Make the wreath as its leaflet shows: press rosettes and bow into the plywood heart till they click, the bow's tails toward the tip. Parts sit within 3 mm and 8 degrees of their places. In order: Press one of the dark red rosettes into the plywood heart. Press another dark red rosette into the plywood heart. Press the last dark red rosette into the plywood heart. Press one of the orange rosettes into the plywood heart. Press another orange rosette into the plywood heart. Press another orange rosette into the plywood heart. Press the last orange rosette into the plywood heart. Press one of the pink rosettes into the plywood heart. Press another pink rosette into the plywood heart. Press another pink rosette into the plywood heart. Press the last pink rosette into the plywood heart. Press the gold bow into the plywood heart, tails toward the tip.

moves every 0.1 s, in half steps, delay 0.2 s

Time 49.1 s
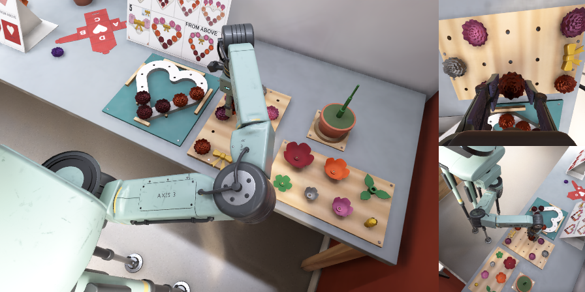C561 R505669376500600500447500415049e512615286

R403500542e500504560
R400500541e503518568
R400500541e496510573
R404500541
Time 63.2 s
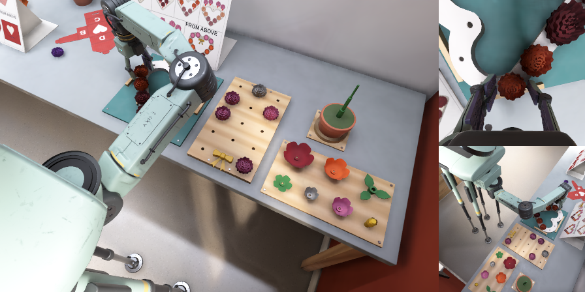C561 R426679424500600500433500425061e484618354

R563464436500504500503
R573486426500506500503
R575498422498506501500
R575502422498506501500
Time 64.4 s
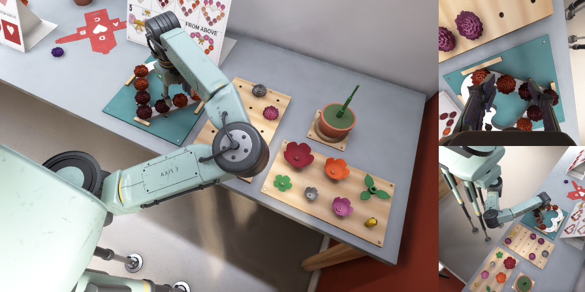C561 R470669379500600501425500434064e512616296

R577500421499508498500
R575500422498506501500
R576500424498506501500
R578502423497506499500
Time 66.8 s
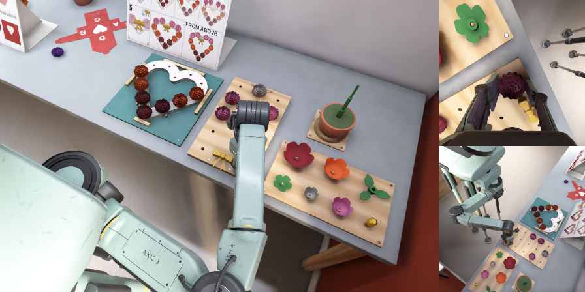C561 R518684330500600500416500445049e501631241

R500500500500500500504
hold
hold
R500478500
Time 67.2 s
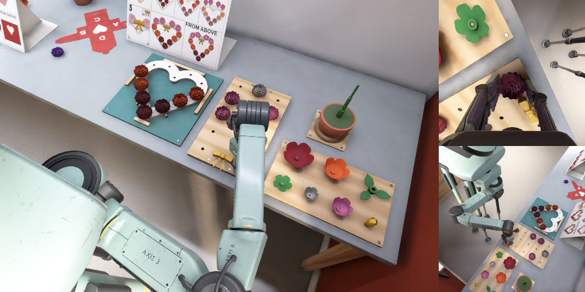C561 R518684330500600500416500445049e501631241

R498452504
R492434520
R484430540
R471452568
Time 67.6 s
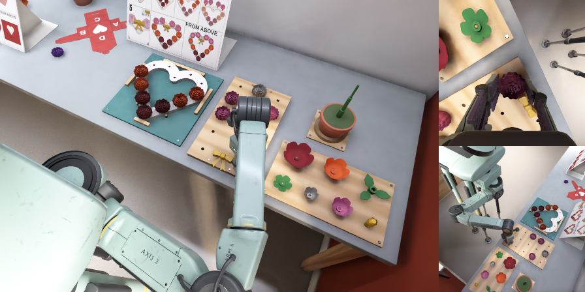C561 R517677331500600500416500445049e501627243

R460478590
R456496603
R456500603
R456500603
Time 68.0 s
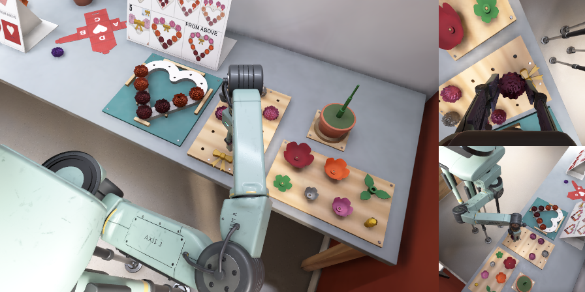C561 R511668347500600500416500445049e508620260

R454500604
R455502601
R457500600
R456500603
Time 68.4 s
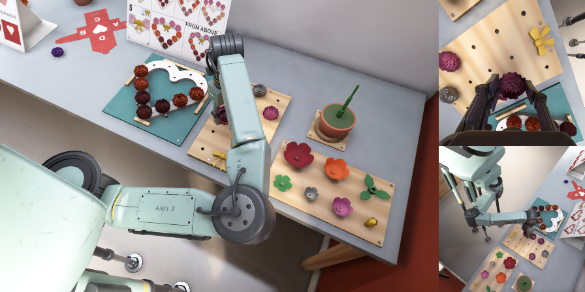C561 R501668369500600499416499445049e512616282

R457500600
R457502600
R458504599
R458512599
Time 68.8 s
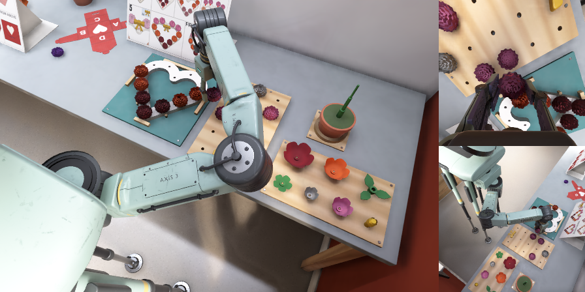C561 R491668391500600499416499445049e510615306

R461522589
R476534560
R489540530
R498526508
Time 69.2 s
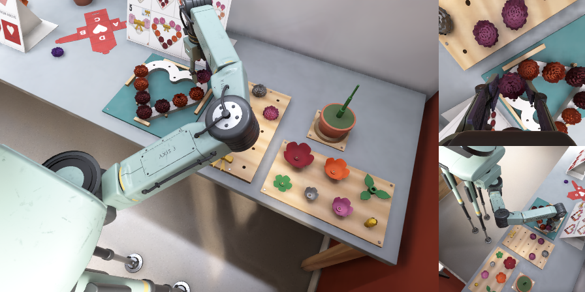C561 R483672411500600499416499445049e505617325

R500510500
hold
hold
hold
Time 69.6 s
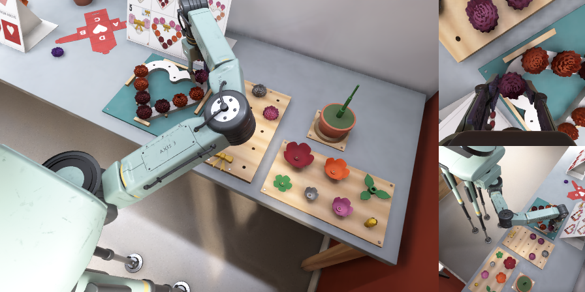C561 R482676413500600500416500445050e506619325

hold
R502508499
R502516499
R502520499
R502520499
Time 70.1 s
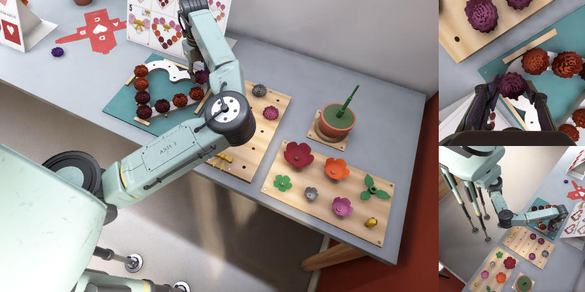C561 R482678413500600500416500445050e506620325

R500520500
R500522500
R500520500
R500524500
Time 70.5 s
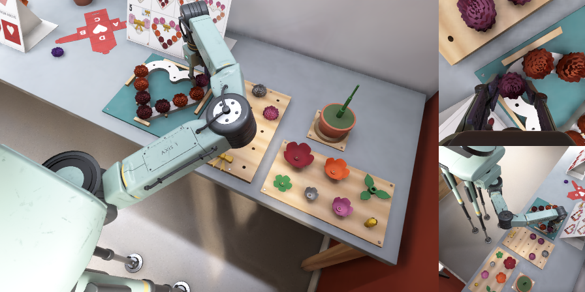C561 R482681412500600500416500445050e506621325

R500526500
hold
hold
hold
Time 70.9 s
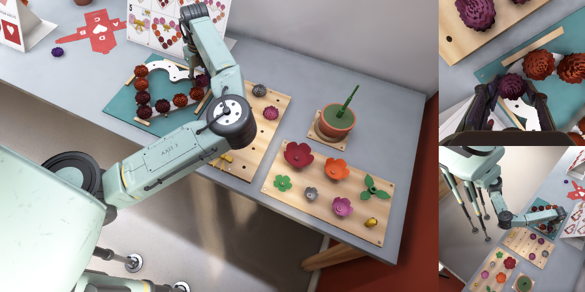C561 R482682412500600501416501445050e507622325

R501508502
R501500502
R499496503
R498494501
hold
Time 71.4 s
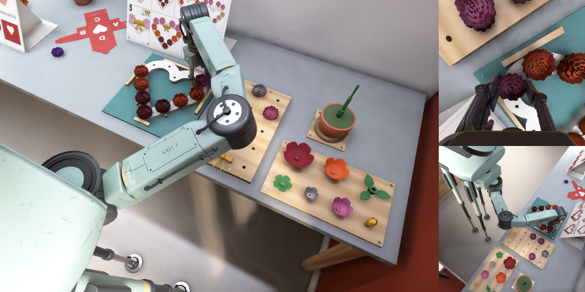C561 R483682412500600500416500445049e507622325

R500494500
hold
hold
R500502500
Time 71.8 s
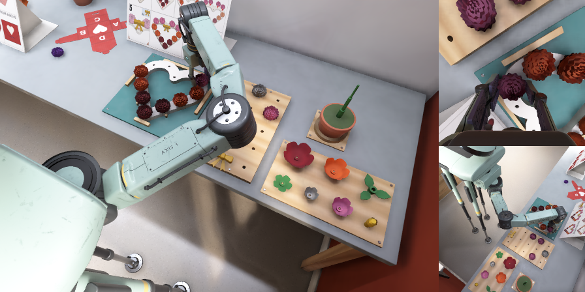C561 R482682412501600500416501445049e506621325

R500506500499500503511
hold
hold
hold
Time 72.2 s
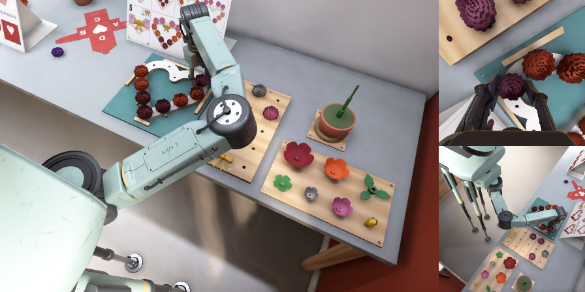C561 R483682412500600500416500445056e507622325

R500498500
R500478500
R503456498
R524442486500496500500
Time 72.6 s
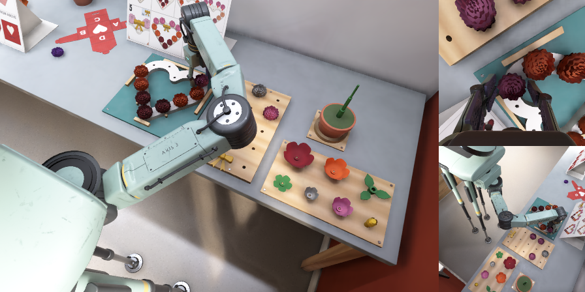C561 R483682412500600500416500445060e507622325

R551444472499492498503
R573464458500486500503
R587484450500480500503
R594498446500478500500
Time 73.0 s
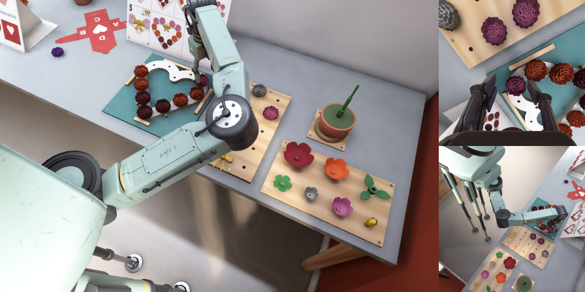C561 R492670407500600500420500440063e508617318

R597500446500476500500
R590500448500474500500
R590500448499474498500
R592502447499474498500
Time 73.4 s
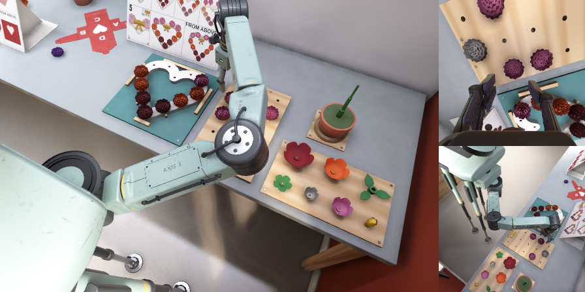C561 R512669395499600501432500427063e512620305

R592502447499476498500
R592506447499478498500
R586512451500478500500
R563522464500482500500
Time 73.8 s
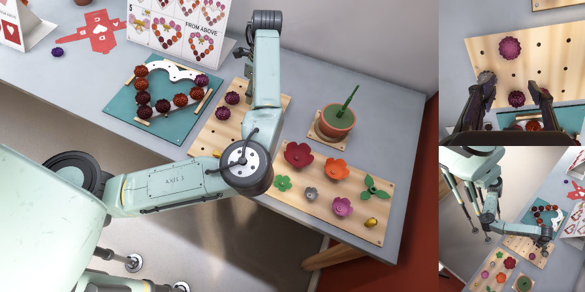C561 R532670384500600500447500415063e514623296

R535526481499490498500
R516518492499494498500
hold
R500502500
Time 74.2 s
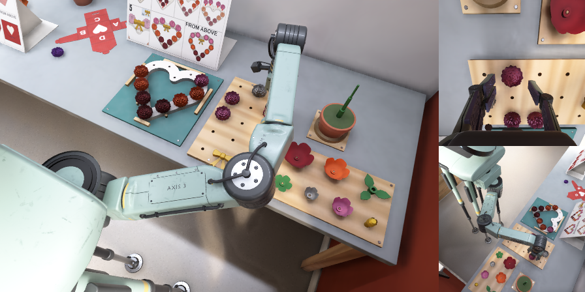C561 R542674378500600500455500411064e515626293

hold
R498504501
R500522500
R500542500
R500544500
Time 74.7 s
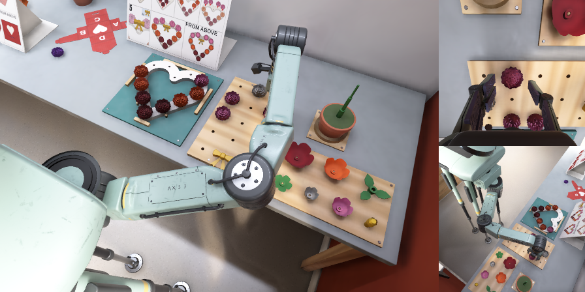C561 R542675378500600500455500411063e515626293

R500532500500500500480
R500518500
R500510500
hold
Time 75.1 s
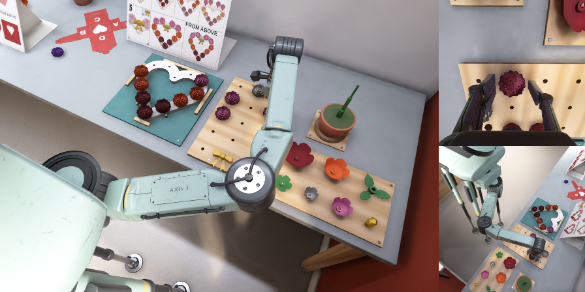C561 R542683378500600500455500411061e516630292

hold
hold
R501498502500500500493
hold
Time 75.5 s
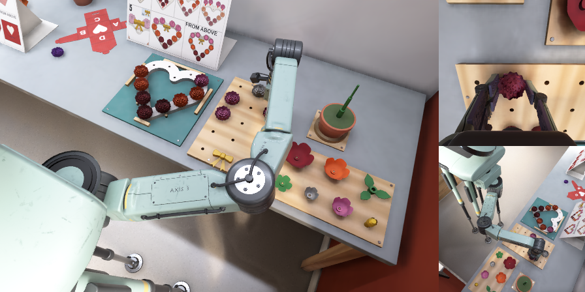C561 R542684378500600500455500411049e516630292

R500500500
hold
hold
hold
R500478500
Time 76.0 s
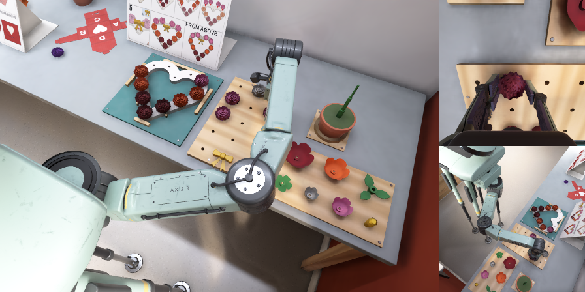C561 R542684378500600500455500411049e516630292

R498456501
R487436509
R471430517
R444448535
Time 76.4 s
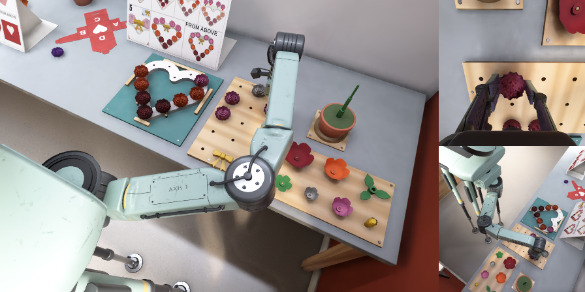C561 R541678378500600500455500411049e515628292

R422474548
R415494556
R411498558
R412500555
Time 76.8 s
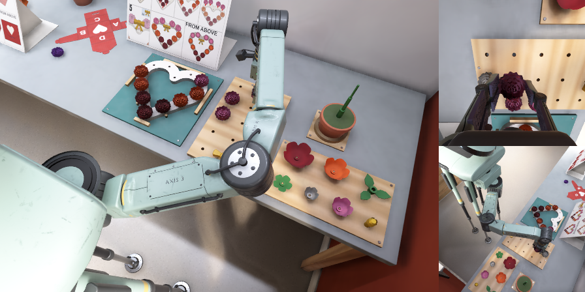C561 R528669387500600500455500411049e514622298

R413500554
R413500554
R413500557
R413500557
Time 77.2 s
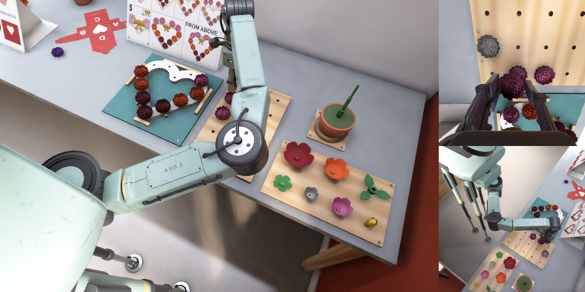C561 R509669399500600500455500411049e512620308

R410500556
R415502553
R415504556
R420512552
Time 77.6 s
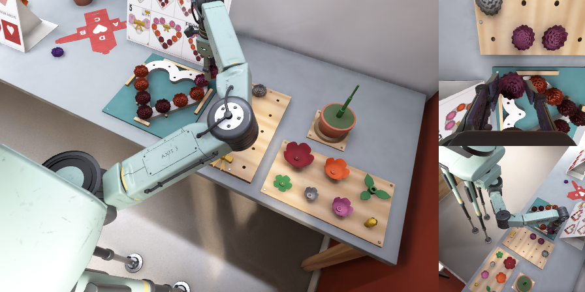C561 R488669413500600500455500411049e506619325

R426524548
R451534531
R476538514
R495526503
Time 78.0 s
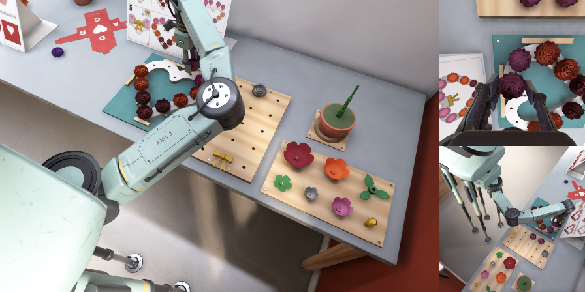C561 R473673423500600499455500411049e500621337

R500508500
hold
hold
R500506500
